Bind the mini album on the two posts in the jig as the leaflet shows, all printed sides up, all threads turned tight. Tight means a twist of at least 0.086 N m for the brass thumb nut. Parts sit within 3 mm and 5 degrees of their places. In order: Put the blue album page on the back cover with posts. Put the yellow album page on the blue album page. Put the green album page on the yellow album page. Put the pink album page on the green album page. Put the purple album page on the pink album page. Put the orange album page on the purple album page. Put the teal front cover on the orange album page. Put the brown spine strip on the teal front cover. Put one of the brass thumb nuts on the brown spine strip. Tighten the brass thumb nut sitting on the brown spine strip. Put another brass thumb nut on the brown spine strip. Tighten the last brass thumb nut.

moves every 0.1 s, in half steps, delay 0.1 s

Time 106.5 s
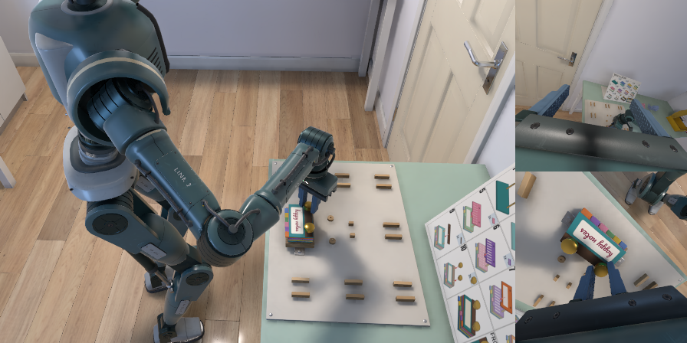C547 R531716422500600500436500576023e486661361 L507589518586536465474473407110e444625586

R499506498501604502500e496510501
R499506498501604502500
R500506498500604502500
R500506498499604504500
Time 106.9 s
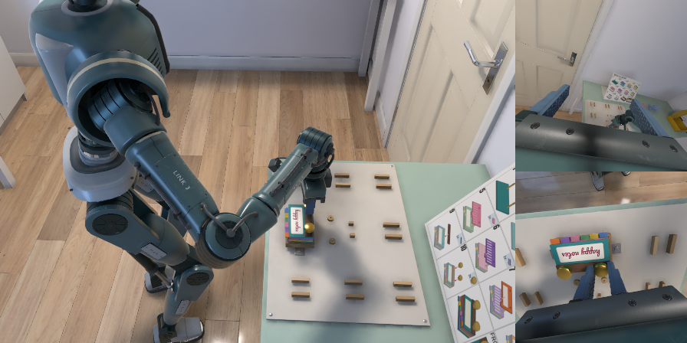C547 R530716422501600500510500600023e485664362 L507589518586536465474473407110e445625586

R500506498500604502500
R499506498500604502500
R499506498500606502500
R501506496499604504500
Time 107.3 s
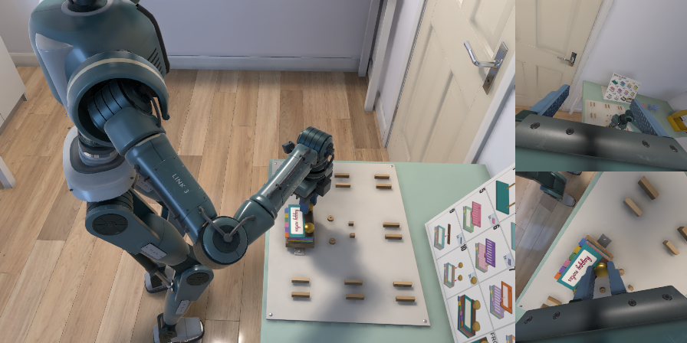C547 R530716422501600501578499562023e483669364 L507589518586536465474473407110e445625586

R499506496499602504500
R499506496497604503500e491520510
R499506496497598503500
R499506496500562502500
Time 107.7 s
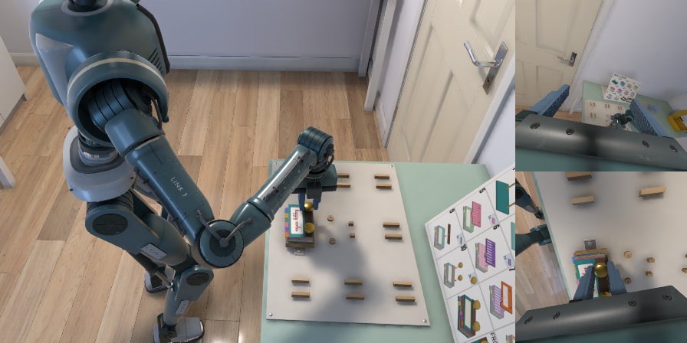C547 R531716422501600500599499489023e481673366 L507589518586536465474473407110e445625586

hold
hold
hold
R499506496498500501510
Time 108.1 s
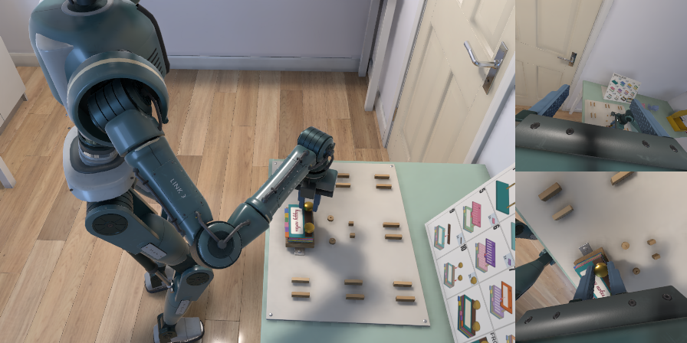C547 R531716422501600501596499471023e481674367 L507589518586536465474473407110e445625586

R499506496498500501508
hold
hold
R500500502500476500500
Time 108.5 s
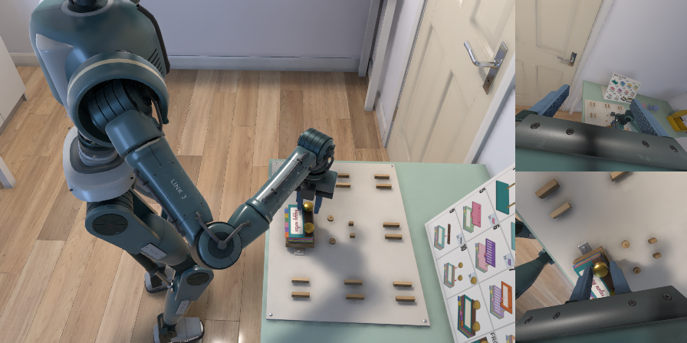C547 R531716421500600500596500471031e480674367 L507589518586536465474473407110e445625586

R500500502500434500500
R500498500500406500500
R500498500500398498500
R500498500502398499500
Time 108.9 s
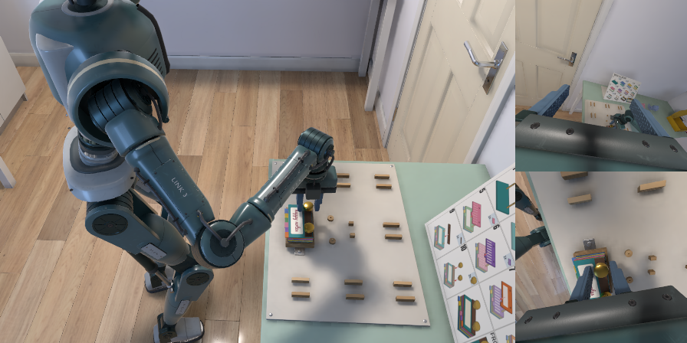C547 R531716422500600499597500523031e482670365 L507589518586536465474473407110e445625586

R500498500502398500500
R502500500500398498500
R500500502500398498500
R500498500500398498500
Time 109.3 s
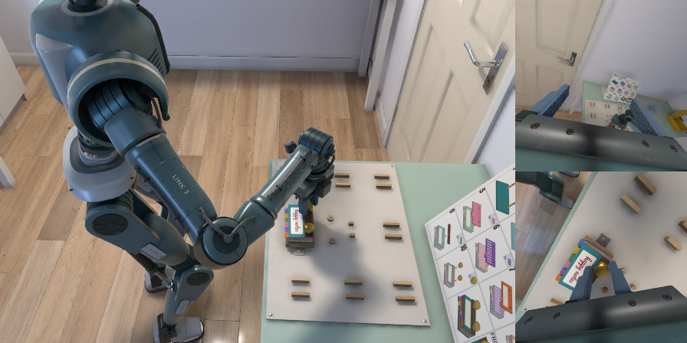C547 R531716422500600500553500585031e484666363 L507589518586536465474473407110e445625586

R500498500500398498500e510476492
R500500500500398498500
R500500500500398500500
R500500502500398500500
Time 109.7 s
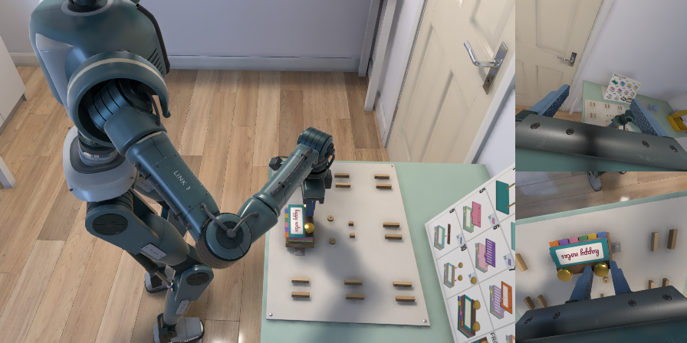C547 R530716422500600500477500597031e486662361 L507589518586536465474473407110e445625586

R502498500500398498500
R500498500500398498500
R500498500500398498500
R500500500500398498500
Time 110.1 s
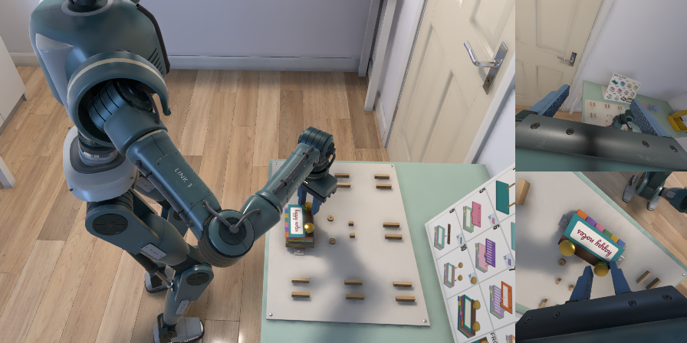C547 R531716422500600500415500553031e487659361 L507589518586536465474473407110e444625586

R500500500500398498500
R500500500500396498500
R500500500500396498500
R500498500500398498500
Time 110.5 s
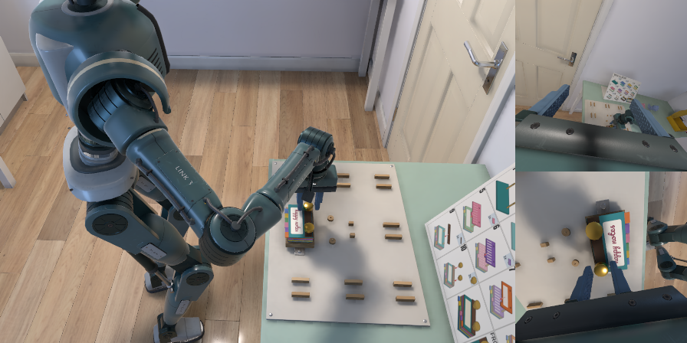C547 R531716422500600500403500477031e488657360 L507589518586536465474473407110e444625586

R500498500500398498500
R500498500500398498500
R500500500499398498500
R500500502500420500500
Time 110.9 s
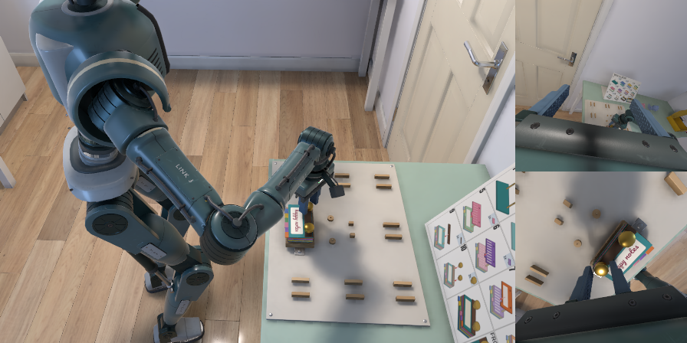C547 R530715422500600500447500415031e488655360 L507589518586536465474473407110e444625586

R500500500500462500500
R500500500
hold
R500500500500500500487
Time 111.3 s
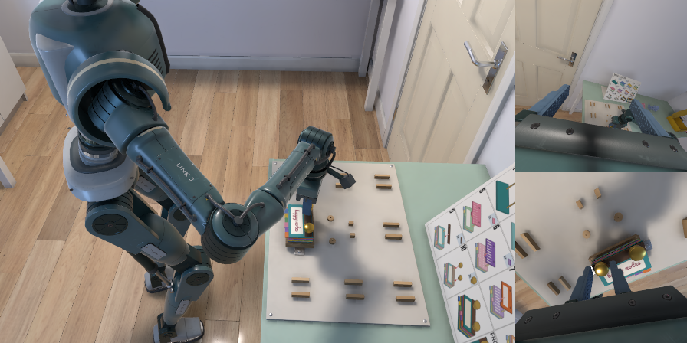C547 R531715422500600500471500404031e489655360 L507589518586536465474473407110e444625586

hold
hold
hold
R500500500500524500500
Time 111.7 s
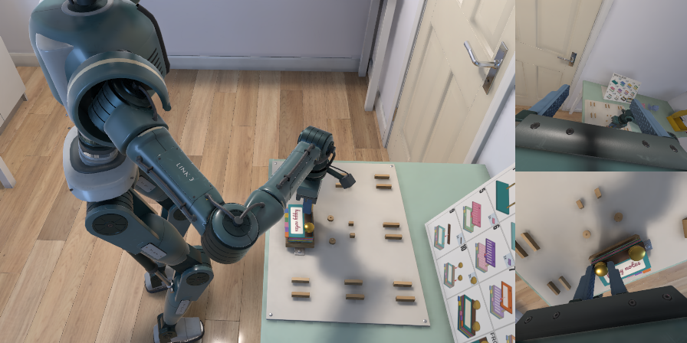C547 R531715422500600500472500404024e489655360 L507589518586536465474473407110e444625586

R500502500500566502494e500500500
R500502500500592502500
R500502500500600502500
R500502500500602502500
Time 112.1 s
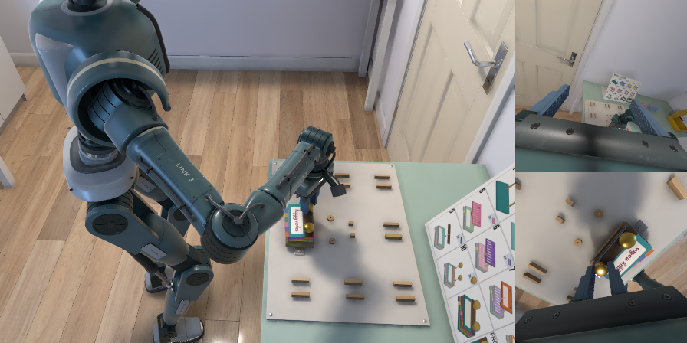C547 R531715422500600500422500438023e488655360 L507589518586536465474473407110e444625586

R500502500500602502500
R500502500500600502500
R500504500500602502500
R500504500500602502500
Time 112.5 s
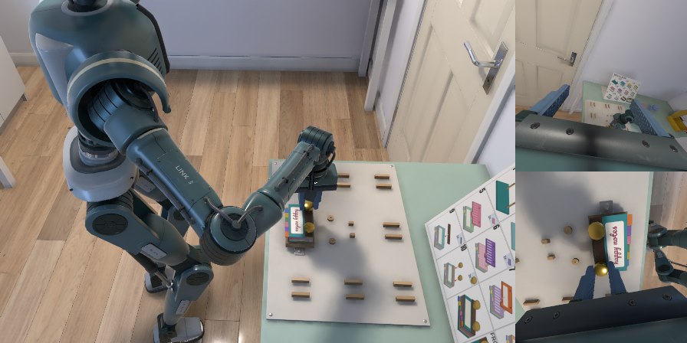C547 R531715422500600500401500511023e487658361 L507589518586536465474473407110e444625586

R500504500501600502500
R500504500501602502500
R498504500500602502500
R498504500500602502500
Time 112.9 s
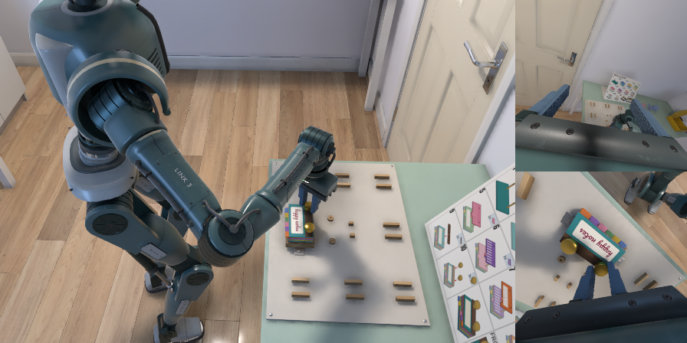C547 R531715422500600500437500577023e486661361 L507589518586536465474473407110e444625586

R498504500500600502500e496508501
R500504500501600502500
R500504498501602502500
R500504498501602502500
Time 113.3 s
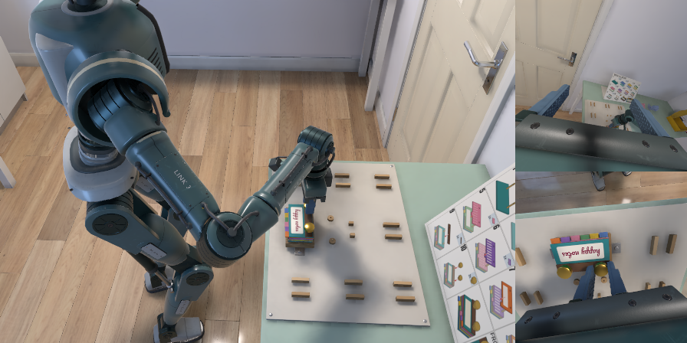C547 R531715422500600500509500600023e485663362 L507589518586536465474473407110e444625586

R500502498500600502500
R500502498500600502500
R500502498500602502500
R500504498500602502500
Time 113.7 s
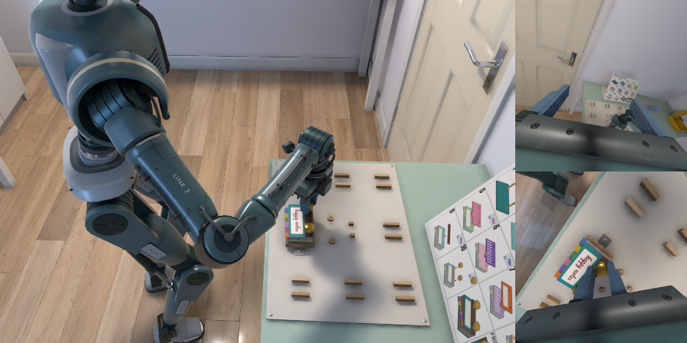C547 R531715422500600500576500565023e484667364 L507589518586536465474473407110e444625586

R500504498500602502500
R499504498498602501500
R499504498498602501500e492518508
R499504498500578502500
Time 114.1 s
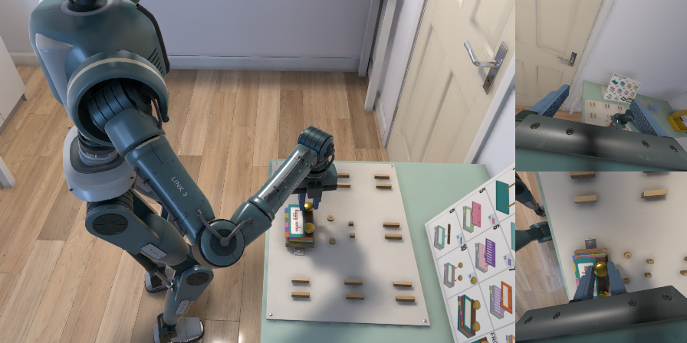C547 R531715422501600500600499493023e482672366 L507589518586536465474473407110e444625586

R499504498500536502500
hold
hold
R499504498500500502510
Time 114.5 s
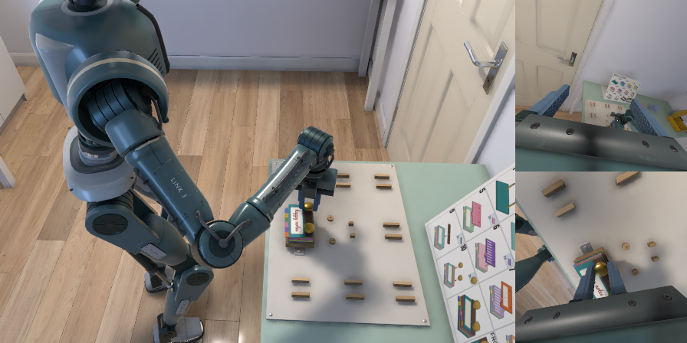C547 R531715422501600500597499476023e481673366 L507589518586536465474473407110e444625586

R499504498500500502508
hold
R500500500500498500500
R500498500500490500500
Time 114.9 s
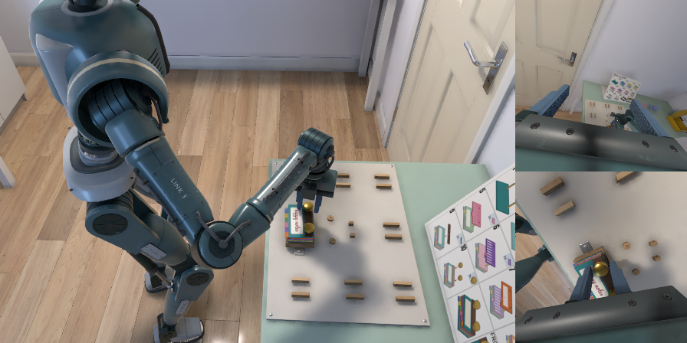C547 R531716422500600500597500476031e481673366 L507589518586536465474473407110e445625586

R500498500500456500500
R502498500500418498500
R500500500500402498500
R500498502500398498500
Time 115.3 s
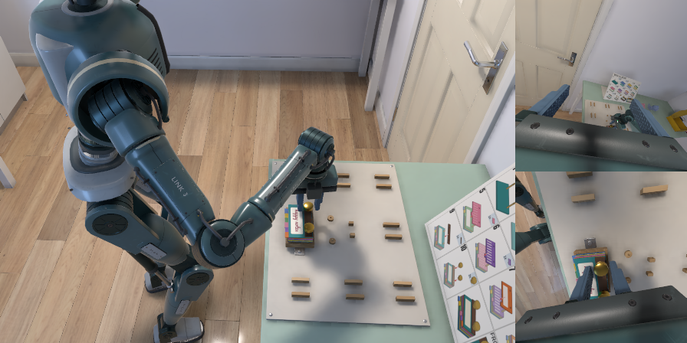C547 R531716422500600500596500528031e482670364 L507589518586536465474473407110e445625586

R500498500500398498500
R502498500500398498500
R500500500500398500500
R500500500500398500500
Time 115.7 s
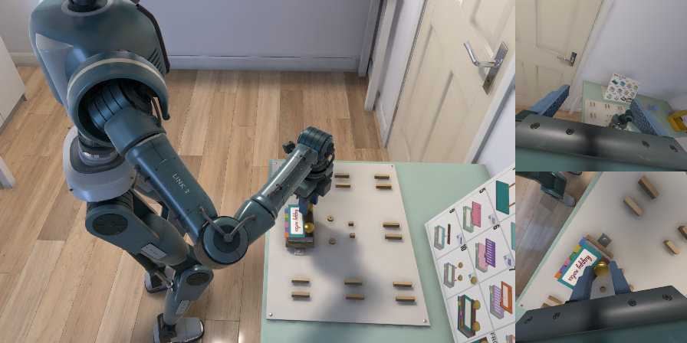C547 R531715422500600500548500588031e484666363 L507589518586536465474473407110e445625586

R500500502500398498500
R500498500500396498500
R500498500500398498500
R500500500500398498500
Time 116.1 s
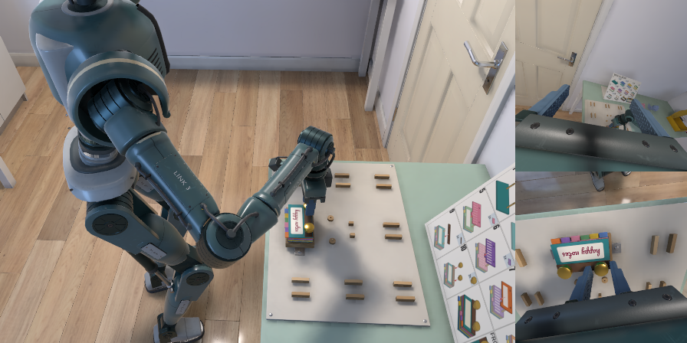C547 R531715422500600500472500596031e485662361 L507589518586536465474473407110e444625586

R500500500500396500500
R502498500500398500500e509480496
R500500500500398498500
R500500500500398498500
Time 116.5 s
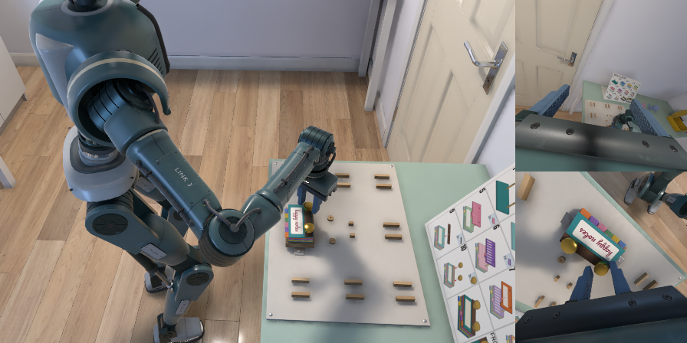C547 R531715422500600500412500548031e487659360 L507589518586536465474473407110e444625586

R500498502500398498500
R500498500500398498500
R500500500500398498500
R500500500500398500500
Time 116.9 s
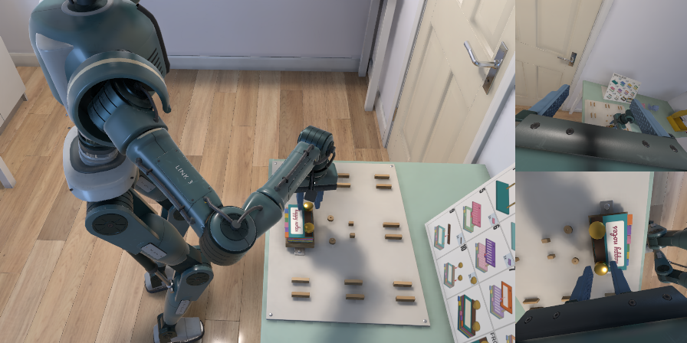C547 R531715422500600500402500481031e488657360 L507589518586536465474473407110e444625586

R500500500500396500500
R500498500500398498500
R500500500500398498500
R500498500500404498500
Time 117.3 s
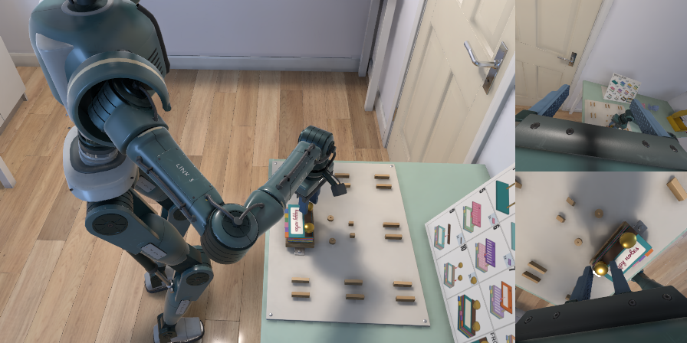C547 R531715422500600500453500412031e489655360 L507589518586536465474473407110e444625586

R500500500500442498500
hold
R500500500500498500500
R500500500500500500487
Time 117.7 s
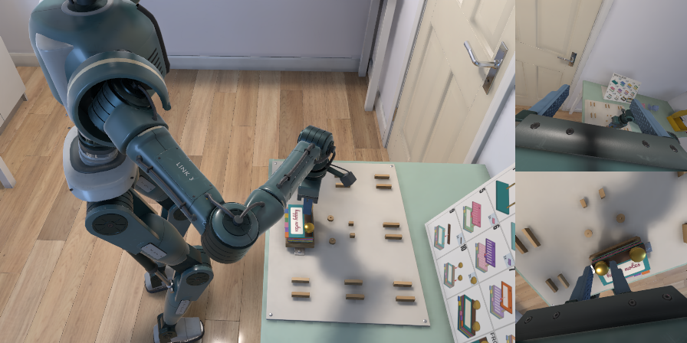C547 R531715422500600500477500403031e489654360 L507589518586536465474473407110e444625586

hold
hold
hold
R500500500500508500500
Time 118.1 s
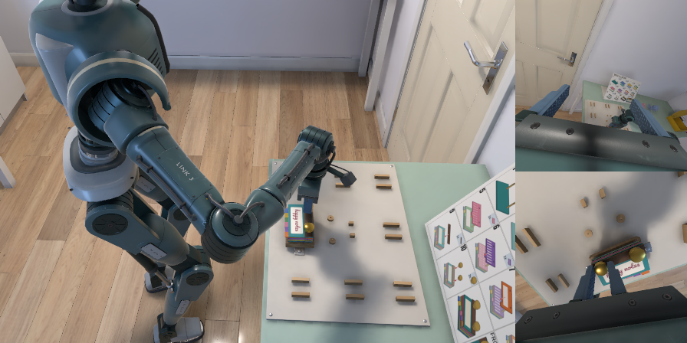C547 R531715422500600500477500403023e489654360 L507589518586536465474473407110e444625586

R500500500500544502494
R500500500500582502500
R500500500500598502500
R500502500500600502500
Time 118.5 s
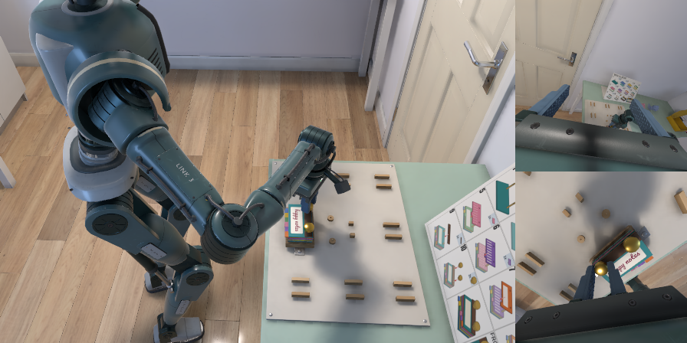C547 R531715422500600500432500427023e488655360 L507589518586536465474473407110e444625586

R500502500500600502500e500504502
R500502500500600502500
R500502500500602502500
R500502500500602502500
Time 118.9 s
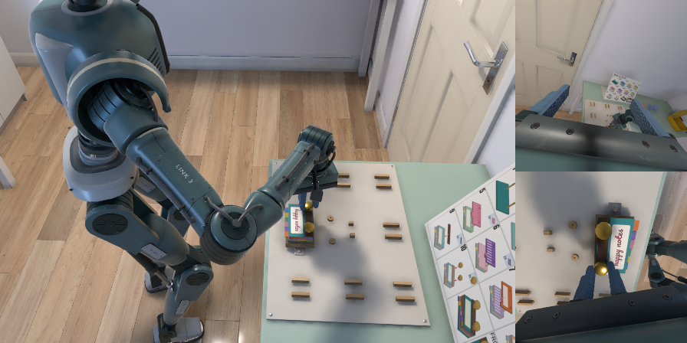C547 R531715422500600500400500495023e488657360 L507589518586536465474473407110e444625586

R500502500500602502500
R500502500501600502500
R500502500501600502500
R498502500500602502500
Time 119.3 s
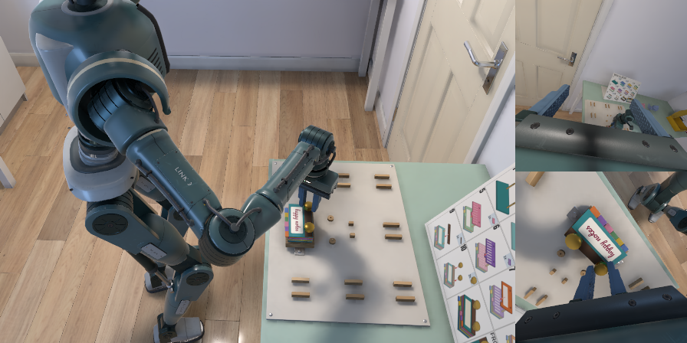C547 R531715422500600500425500566023e487660361 L507589518586536465474473407110e444625586

R498502500500602502500
R500502500500600502500
R500502500501602502500
R500502498502602500500e494508501
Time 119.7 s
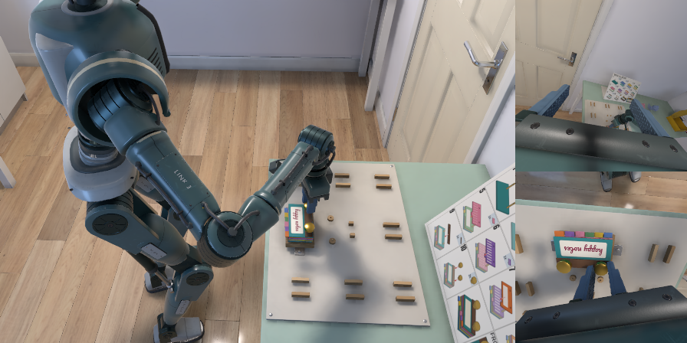C547 R531715422500600500494500600023e485663362 L507589518586536465474473407110e444625586

R500502498500600502500
R500502498500600502500
R500502498500602500500
R500502498500602500500
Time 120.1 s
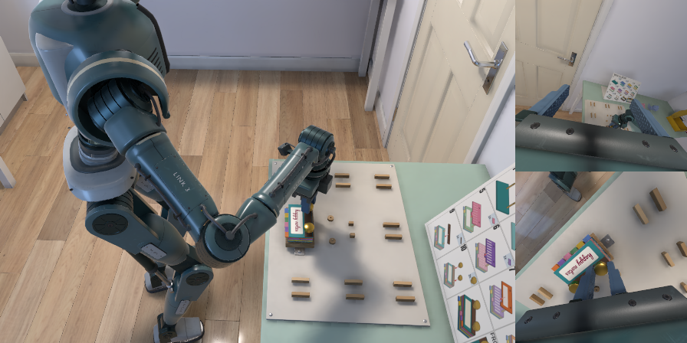C547 R531715422500600500565500576023e484666363 L507589518586536465474473407110e444625586

R500502498500602502500
R500502498500602502500
R500502498500600502500e492516506
R499502498500592502500
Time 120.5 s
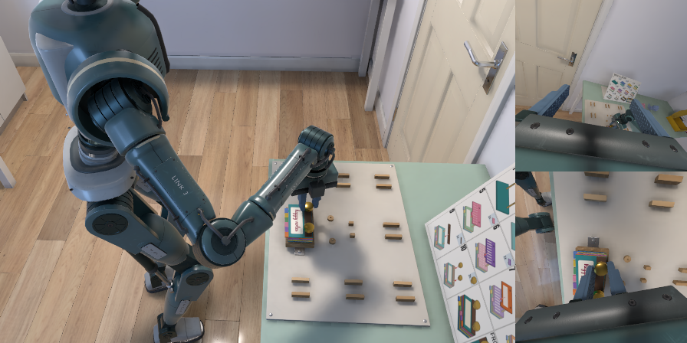C547 R531715422500600501600500509023e482670365 L507589518586536465474473407110e444625586

R499502498500558502500
R499502498498520501500
hold
hold
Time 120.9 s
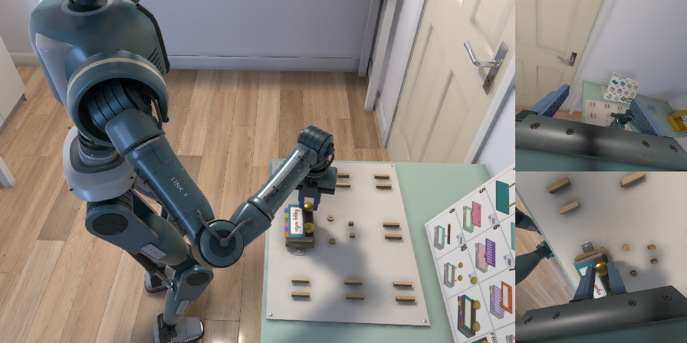C547 R531715422500600500598500482023e482672366 L507589518586536465474473407110e444625586

R499502498500500500510
R499502498500500500508
hold
hold
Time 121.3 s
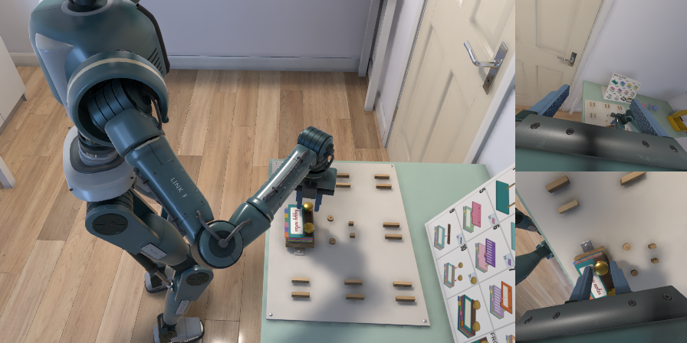C547 R530715422500600500598500482031e481672366 L507589518586536465474473407110e444625586

R500500500500492500500
R500500500500456500500
R502500500500416500500
R502500500500400498500
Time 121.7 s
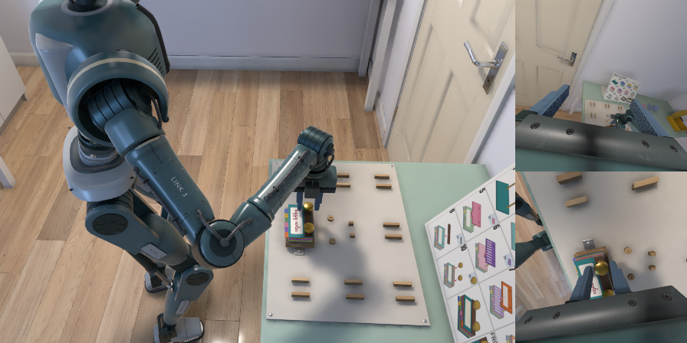C547 R531715422500600500599500515031e482670365 L507589518586536465474473407110e444625586

R500500502500398498500
R500498500500398498500
R500498500500396498500
R500500500500398500500
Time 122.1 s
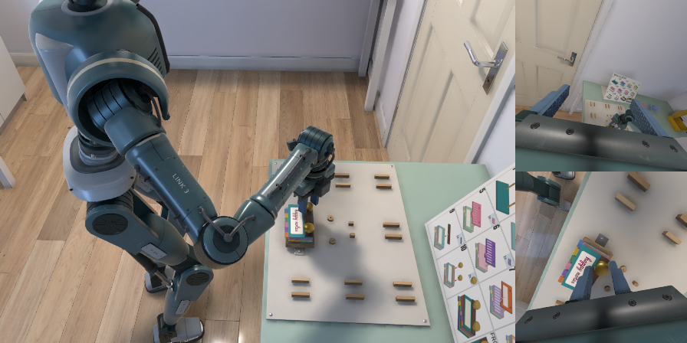C547 R531715421501600500559500581031e484666363 L507589518586536465474473407110e444625586

R500500502500398500500
R500500500500398498500
R500500500500398498500
R502500500500398498500
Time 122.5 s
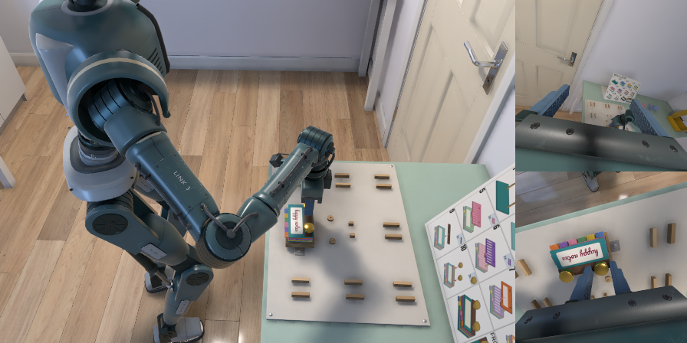C547 R531715422500600500485500599031e485662362 L507589518586536465474473407110e444625586

R500500500500398500500
R500500500500398500500
R500500500500398498500
R500500500500398498500
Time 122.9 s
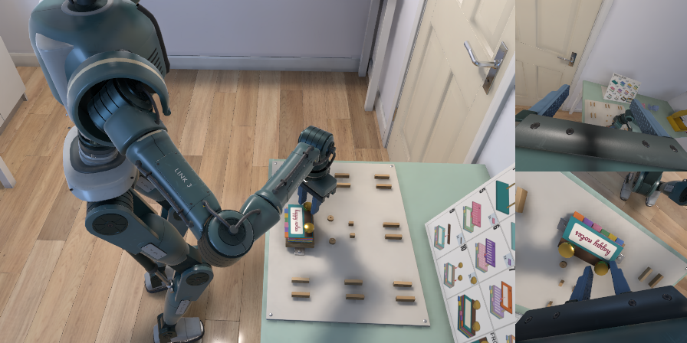C547 R531715422500600500419500559031e487660361 L507589518586536465474473407110e444625586

R500500500500398498500e507482496
R500500502500398498500
R500498500500398500500
R500498500500398500500
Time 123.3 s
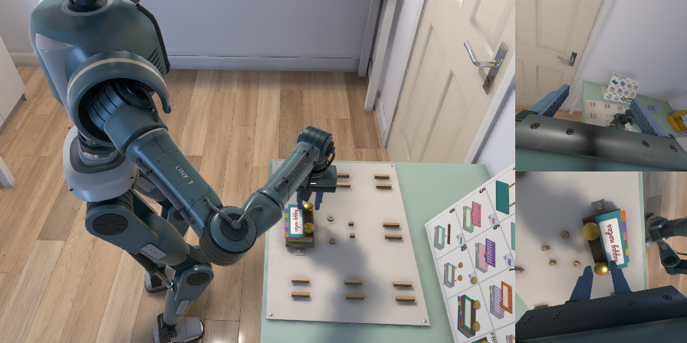C547 R531715422500600500401500485031e488657360 L507589518586536465474473407110e444625586

R500500500500398498500
R502500500500398498500
R500500500500398498500
R500500500500396498500
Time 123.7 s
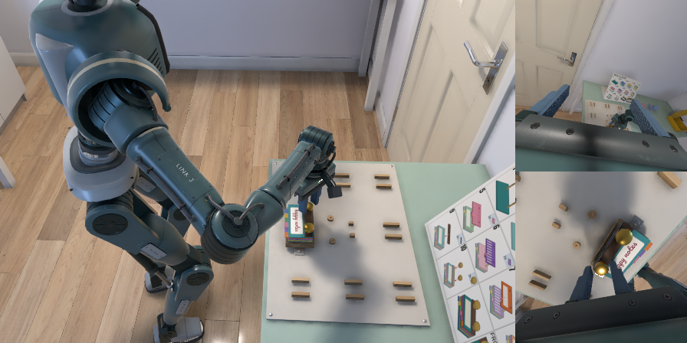C547 R531715422500600500441500419031e489655360 L507589518586536465474473407110e444625586

R500500500500406498500
R500500500500442500500
R500500500500480500500
hold
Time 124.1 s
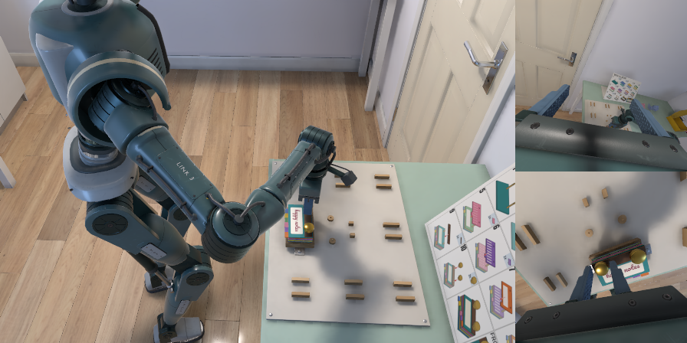C547 R531715422500600500483500402031e489654360 L507589518586536465474473407110e444625586

R500500500500500500487
hold
hold
hold
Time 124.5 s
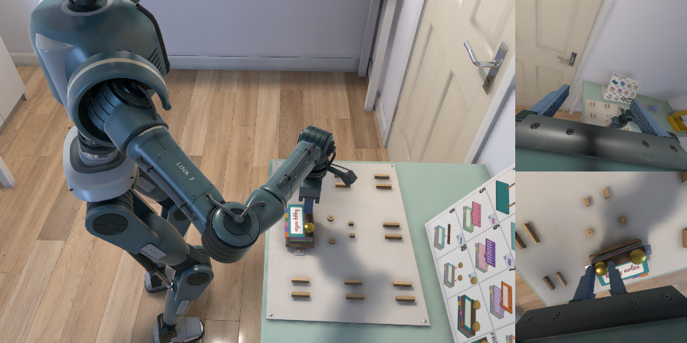C547 R531715422500600500483500401023e489654360 L507589518586536465474473407110e444625586

R500500500500508500500
R500500500500544500494
R500502500500582500500
R500502500500596502500
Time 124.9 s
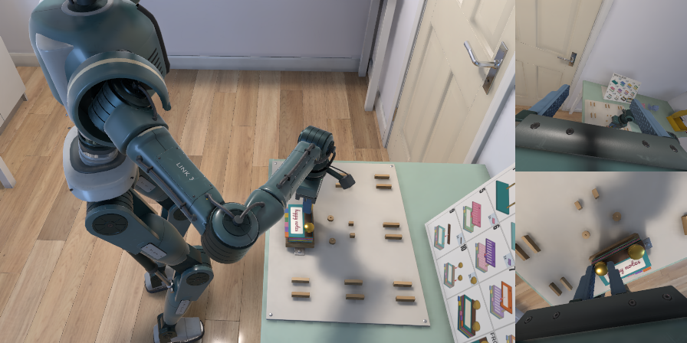C547 R531715422500600500460500408023e489654360 L507589518586536465474473407110e444625586

R500502500500600502500
R500502500500600502500e500504502
R500502500500602502500
R500502500500600502500
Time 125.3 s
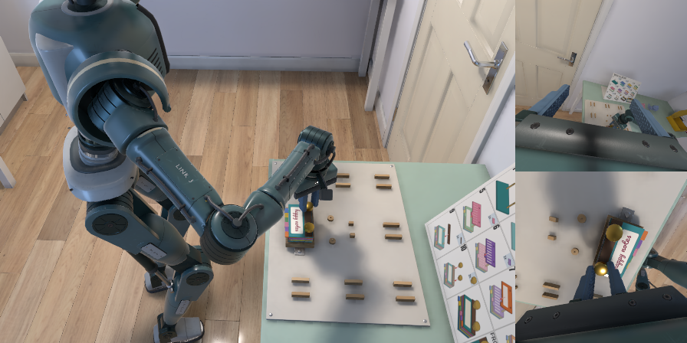C547 R531715422500600500404500471023e488656360 L507589518586536465474473407110e444625586

R500502500500600502500
R500502500501602502500
R500502500501602502500
R500504500500602502500
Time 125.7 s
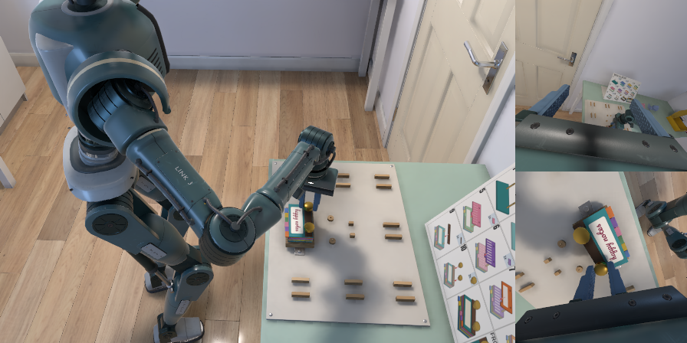C547 R531715422500600500411500546023e487659361 L507589518586536465474473407110e444625586

R500504500500600502500
R500504500500600502500
R500504500500602502500
R498504500501602502500
